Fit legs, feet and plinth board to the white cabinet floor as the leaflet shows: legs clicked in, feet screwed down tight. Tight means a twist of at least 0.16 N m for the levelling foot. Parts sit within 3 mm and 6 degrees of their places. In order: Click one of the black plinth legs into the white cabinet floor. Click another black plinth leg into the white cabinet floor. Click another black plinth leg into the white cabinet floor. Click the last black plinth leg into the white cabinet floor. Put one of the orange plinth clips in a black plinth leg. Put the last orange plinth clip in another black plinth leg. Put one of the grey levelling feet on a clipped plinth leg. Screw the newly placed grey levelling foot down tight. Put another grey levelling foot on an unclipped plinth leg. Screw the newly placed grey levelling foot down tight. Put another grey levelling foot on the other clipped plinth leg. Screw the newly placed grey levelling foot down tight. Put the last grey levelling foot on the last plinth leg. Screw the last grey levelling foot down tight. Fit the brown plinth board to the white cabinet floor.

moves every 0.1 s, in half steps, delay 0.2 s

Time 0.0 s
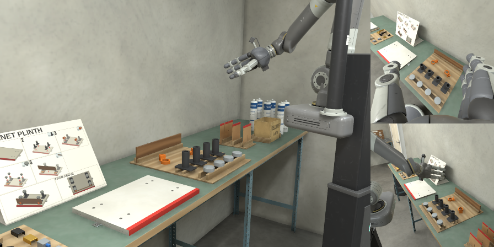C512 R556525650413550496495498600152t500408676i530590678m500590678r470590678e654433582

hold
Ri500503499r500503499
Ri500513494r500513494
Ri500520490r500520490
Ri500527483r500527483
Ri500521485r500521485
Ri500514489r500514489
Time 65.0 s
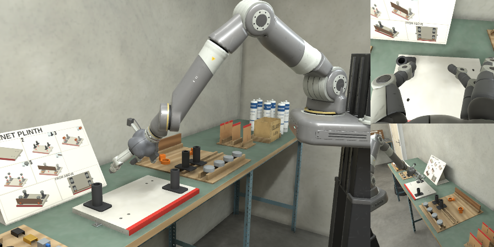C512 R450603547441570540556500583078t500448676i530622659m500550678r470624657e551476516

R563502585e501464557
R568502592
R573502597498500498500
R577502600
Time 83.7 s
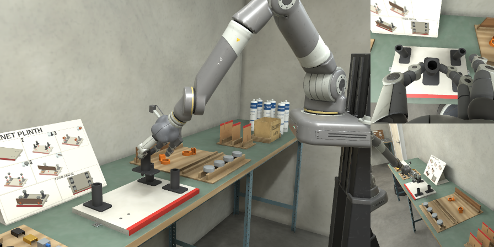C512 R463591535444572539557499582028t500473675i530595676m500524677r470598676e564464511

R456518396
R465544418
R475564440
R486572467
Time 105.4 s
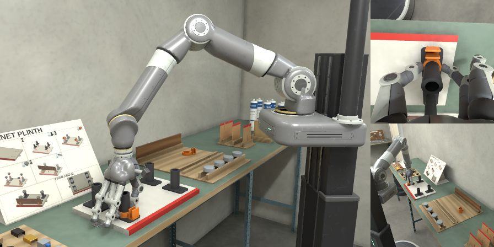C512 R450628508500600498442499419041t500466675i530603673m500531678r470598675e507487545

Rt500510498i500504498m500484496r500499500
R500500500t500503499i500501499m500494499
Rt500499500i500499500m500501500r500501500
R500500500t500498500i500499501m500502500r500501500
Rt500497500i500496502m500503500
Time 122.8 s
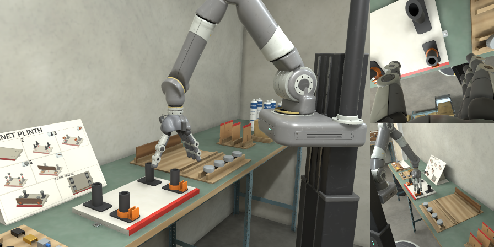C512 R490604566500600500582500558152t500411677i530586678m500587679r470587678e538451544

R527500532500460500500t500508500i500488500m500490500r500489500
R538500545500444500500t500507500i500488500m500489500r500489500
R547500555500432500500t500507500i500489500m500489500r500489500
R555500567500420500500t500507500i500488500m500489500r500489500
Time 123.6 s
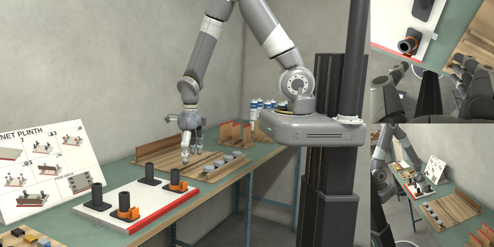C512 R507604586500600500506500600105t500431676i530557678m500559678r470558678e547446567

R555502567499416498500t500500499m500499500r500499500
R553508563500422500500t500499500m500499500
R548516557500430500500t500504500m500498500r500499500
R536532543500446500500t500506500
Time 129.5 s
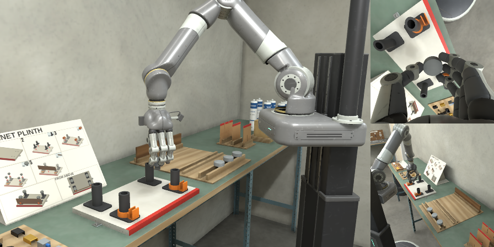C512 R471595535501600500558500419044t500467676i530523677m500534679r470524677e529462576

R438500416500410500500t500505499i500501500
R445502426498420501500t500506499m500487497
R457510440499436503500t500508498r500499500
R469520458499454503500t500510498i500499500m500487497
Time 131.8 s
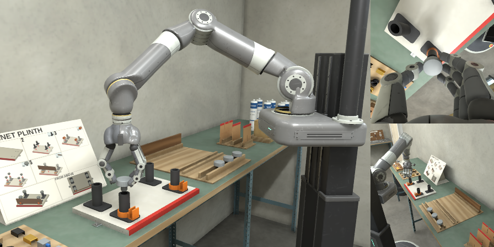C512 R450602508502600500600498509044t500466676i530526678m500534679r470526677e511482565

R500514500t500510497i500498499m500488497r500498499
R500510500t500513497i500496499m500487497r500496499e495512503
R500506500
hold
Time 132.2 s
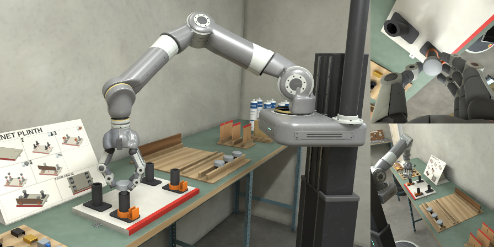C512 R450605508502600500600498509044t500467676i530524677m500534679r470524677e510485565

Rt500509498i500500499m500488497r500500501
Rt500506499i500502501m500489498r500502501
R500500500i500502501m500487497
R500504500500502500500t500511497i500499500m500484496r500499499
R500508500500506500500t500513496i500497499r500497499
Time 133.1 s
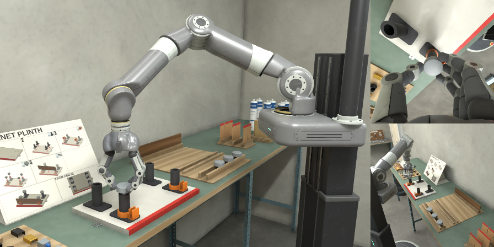C512 R450607508502600500600498501043t500468676i530521676m500535679r470521676e509486565

R503504501500608500500e523454427
R503502501498608501500
R503502501500608500500
R502502499500606500500t500511497i500501500m500484496
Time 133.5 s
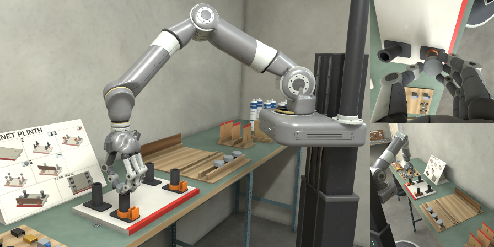C512 R450607508502600499577498436043t500468676i530520676m500534679r470521676e513476551

R502502499500606500500m500485497
R502502499500606500500m500484496
R502504499500606500500m500483496
R501502497500608500500t500512497
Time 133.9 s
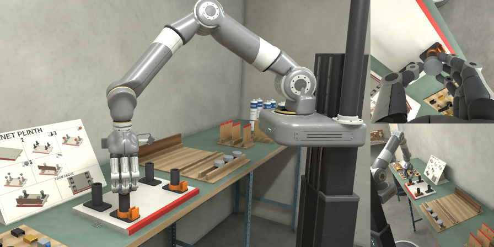C512 R450607508500600497505497400043t500468676i530521676m500534679r470521676e516473545

R501502497500610500500
R501504497500610500500
R501502497500610500500
R499502498500610500500
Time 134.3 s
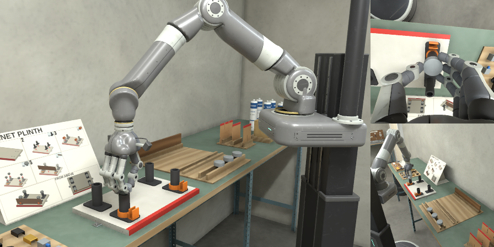C512 R451607508498600498429497429043t500468676i530521676m500534679r470521676e519471536

R499502498500610500500
R499502498501612502500
R499504498501614502500
R497502499500616500500
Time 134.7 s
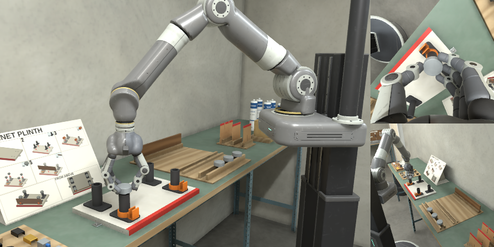C512 R451607508497600500400497507043t500468676i530521676m500534679r470521676e522470525

R497502499500616500500
R497504499500616500500
R497502499500614500500
R498502501500614500500
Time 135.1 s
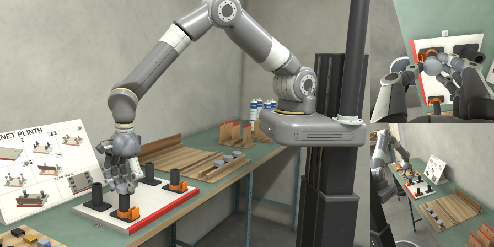C512 R451608507498600502443497582043t500468676i530521676m500534679r470521676e525473514

R498502501500616500500
R498502501500616500500
R498502501500616500500
R499504503500616500500
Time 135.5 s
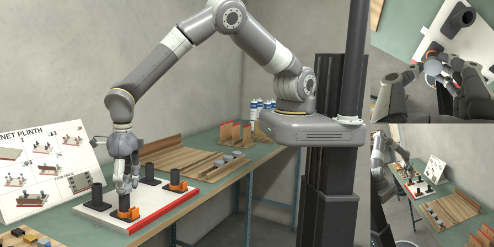C512 R450608507500600502528498596043t500468676i530521676m500534679r470521676e528478504

R499502503500614500500
R499502503502614499500
R499504503500616500500
R501502502500616500500
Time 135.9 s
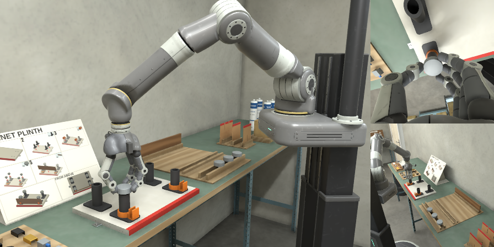C512 R450608508502600501592498538043t500468676i530521676m500534679r470521676e530485495

R501502502500604500500
R501502502500560500500
R502502499500518500500
Rt500511498
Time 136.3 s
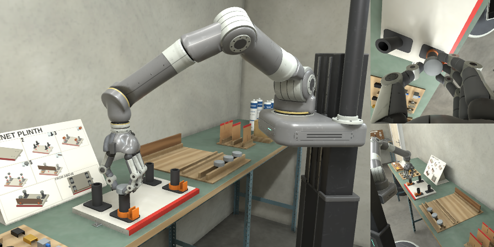C512 R450608508502600499592498460043t500468676i530521676m500534679r470521676e532490489

hold
R502502499500500500500t500507498m500488497
R500502500500504500500t500502499m500496499e501506494
R500502500500500500500t500499500i500501500m500501500r500501500e504514488
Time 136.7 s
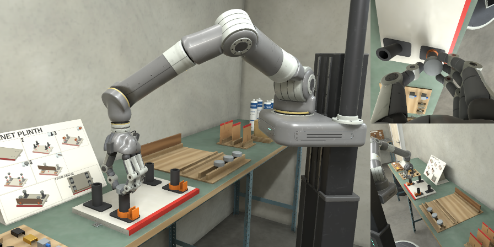C512 R450608508502600499590498457043t500468676i530521676m500534679r470521676e532490488

R502502499500478500500t500498500i500503500m500502500r500503500e502510492
R502502499500450500500t500497500i500504500m500503500r500504500
R500502500500418500500t500496500i500506500m500504500r500506500
R500500500500396500500t500491499i500514501m500507499r500514501
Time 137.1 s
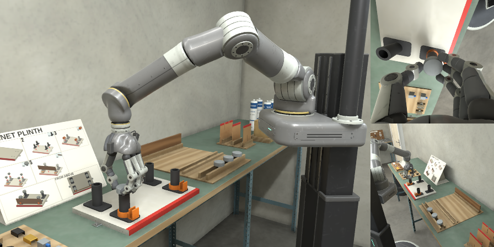C512 R450608508502600500594498467048t500465676i530523676m500536679r470523676e532491487

R499498498500388500500i500514501m500503499r500514501
R501500497500386500500t500496500m500500499
R502500499500386500500i500505501m500498500r500505501
R503500501500386500500
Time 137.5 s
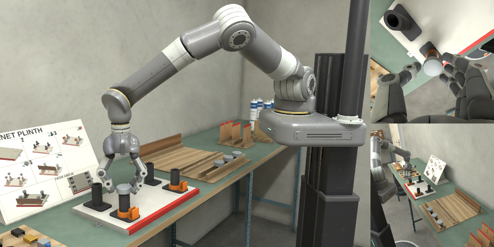C512 R450608507502600501590498545060t500458676i530536677m500541678r470536677e530484495

R503500501500386500500
R502500499500386500500
R500500500500386500500
R501498502500386500500
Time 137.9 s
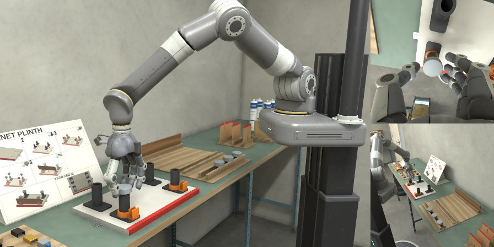C512 R450609507500600503522497598059t500458676i530539678m500540678r470539678e528478504

R502498503500388500500
R503500501500388500500
R501500502500386500500
R501500502502386499500
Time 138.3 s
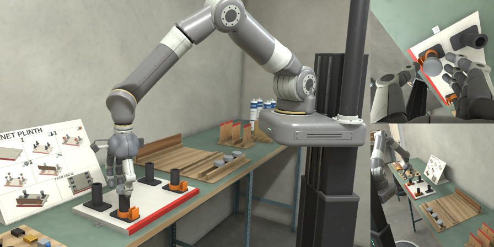C512 R450608508498600502439497579059t500458676i530539678m500540678r470539678e525473514

R499500503500386500500
R501500502499388498500
R501502504499388498500
R499502503500386500500
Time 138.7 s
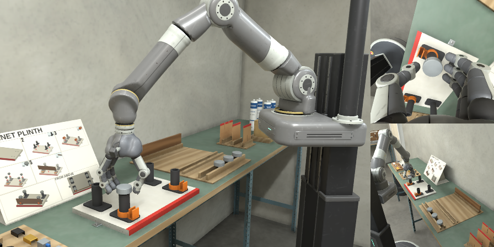C512 R450608508497600500400497502059t500458676i530539678m500540678r470539678e522471525

R498500501500388500500
R500500500502390499500
R498500501500392500500
R498500501499394498500
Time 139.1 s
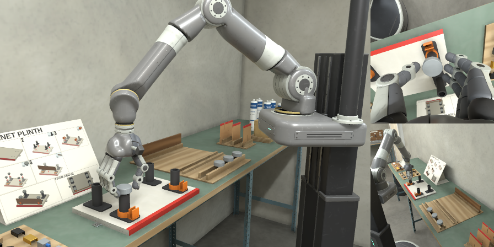C512 R450609508498600498434497425059t500458676i530539678m500540678r470539678e518472536

R498500501500394500500
R497500499500392500500
R500502500500392500500
R498502501500392500500
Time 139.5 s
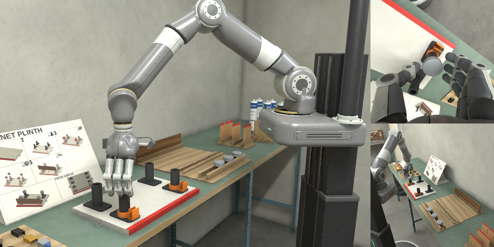C512 R450609508500600498511498401059t500458676i530539678m500540678r470539678e515474545

R497500499500392500500
R499500498500394500500
R501502497502394499500e485526542
R503502498502390499500e476548572
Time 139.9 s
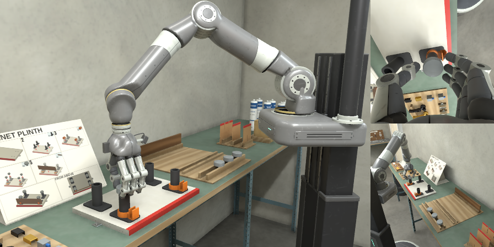C512 R450609508502600499581498442059t500458676i530539678m500540678r470539678e512478552

R498500501500414500500e482546570
R497498502498460501500
hold
hold
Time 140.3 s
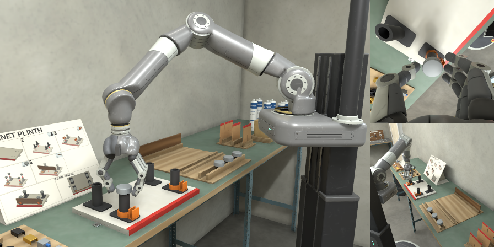C512 R450609508502600501600497508059t500458676i530539678m500540678r470539678e509486563

hold
R498500501500498500500t500509500i500492500m500492500r500491500
R500500500500494500500t500512500i500488500m500488500r500488500
R502500499500498500500t500502500i500499500m500499500r500499500
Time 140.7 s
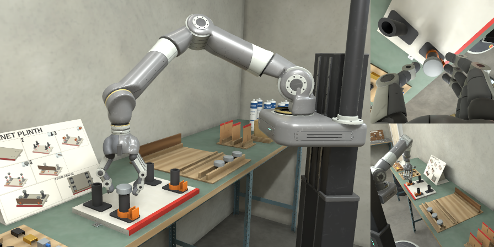C512 R450609508502600501600498509058t500458676i530539678m500539678r470539678e509486563

R500500500500508500500t500505498i500500499m500498499r500500499
R498500501500528500500t500510496i500498498m500495498r500498498
R500500500500550500500t500516495i500493498m500492498r500493498
R503502501500580500500t500513496m500492498e511470459
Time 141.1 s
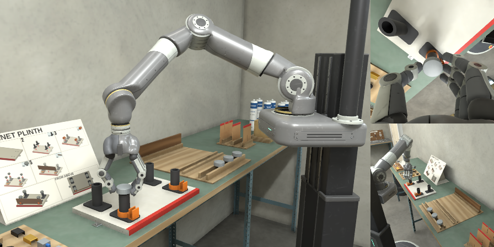C512 R450609508502600501600498505046t500466675i530533678m500535678r470533678e509485563

R503500501500602500500t500515496i500493499m500487497r500493499e521450420
R504498499500610500500m500486498e523456424
R504498499500610500500i500496500r500496500
R502500499500610500500t500515496i500497500m500485498r500497500
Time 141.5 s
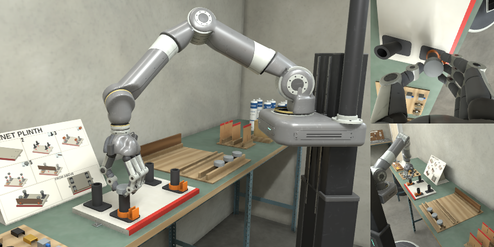C512 R450609508502600499583498444043t500469674i530525676m500535678r470525676e513478551

R503500498500610500500t500516496m500485497
R503500498500608500500i500498500m500483497r500498500
R502500496501608502500i500498500r500498500
R501500494501608502500
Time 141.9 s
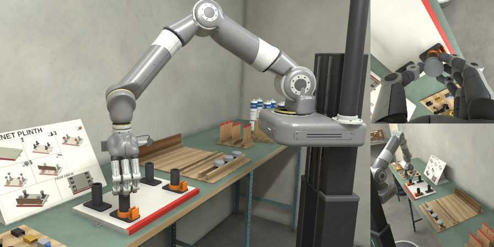C512 R450609509501600497513497401043t500470675i530522676m500536678r470522676e515474544

R501500494500608500500
R499500496500610500500
R499500496500612500500
R498500497501614502500
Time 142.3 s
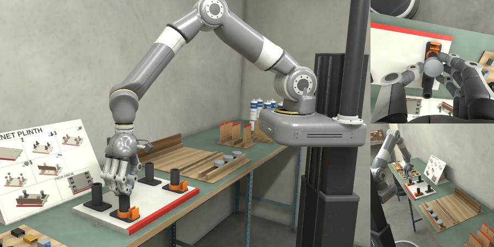C512 R451609508499600498435497424043t500469675i530520676m500535679r470520676e518472535

R498502497501614502500
R498500497500614500500
R496500498500614500500
R496502498500614500500
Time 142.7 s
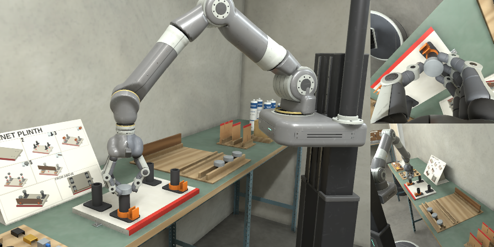C512 R451609508497600500400497501043t500469675i530520676m500535679r470520676e522471524

R494500499500614500500
R496500501500614500500
R496502501500614500500
R497500502500614500500t500514496i500501500r500501500
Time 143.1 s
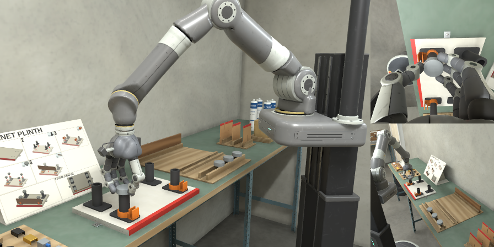C512 R451609507498600501437498578043t500469675i530520676m500535679r470520676e525474513

R498500504502614499500m500483496
R498502504502614499500m500484496
R498502504500614500500
R501500504500614500500t500515496m500483496
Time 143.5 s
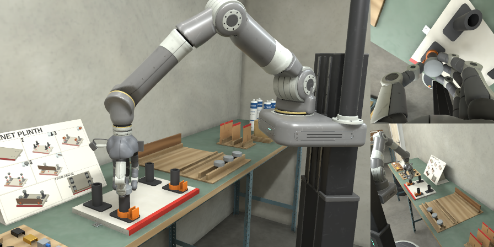C512 R450609507500600503520497598043t500469675i530521676m500535679r470521676e527479502

R501502504500612500500t500516496i500498500m500482496r500498500
R501502504500614500500
R502500503500614500500
R502502503500614500500t500514496i500501500m500484496r500500499
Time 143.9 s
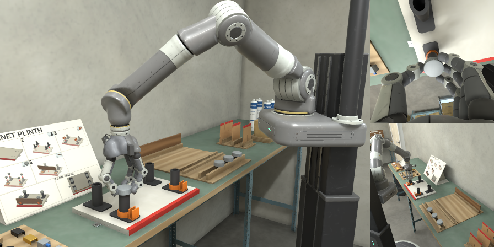C512 R449609507502600501588497547043t500470676i530520676m500535679r470520676e529486494

R504502502500614500500t500512496m500485496r500501500
R504502502500584500500t500509497i500503500m500486497r500502500
R504500499500536500500t500508498i500503501m500487497r500503501
Rt500509498i500502501m500485497
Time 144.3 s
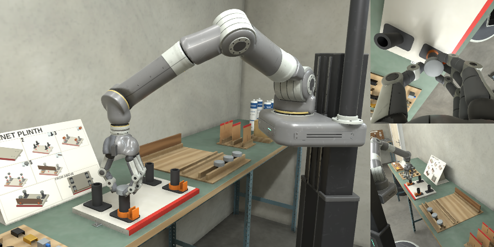C512 R449610508502600499594498465043t500470676i530521676m500536679r470520676e532493487

R502502499t500513496i500499500m500484496r500499500
Rt500514496i500497500
R502500499500502500500t500507499i500499500m500492499r500499500e502510492
R502500499500506500500t500499500i500501500m500501500r500501500e505514487
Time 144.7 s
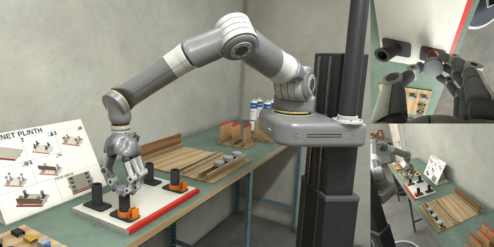C512 R449610508502600499591498458043t500469676i530522676m500535679r470521676e532493487

R503502498500492500500t500498500i500504500m500502500r500503500e504516488
R503502498500466500500t500497500i500505500m500503500r500505500e501504497
R501500497502434499500t500497500i500505500m500504500r500505500
R499500498502404499500t500492500i500512501m500508500r500513501
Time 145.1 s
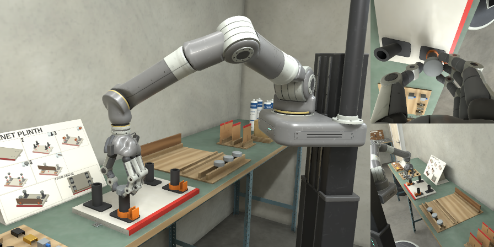C512 R450610508502600500594498466048t500466676i530524677m500537679r470524676e533495485

R500500500500388500500t500491499i500512501m500504499r500513501
R500498500499386498500t500494499i500510501m500500499r500510501
R502498499500386500500t500498500m500497500r500505501
R502500499500386500500i500503500m500498500
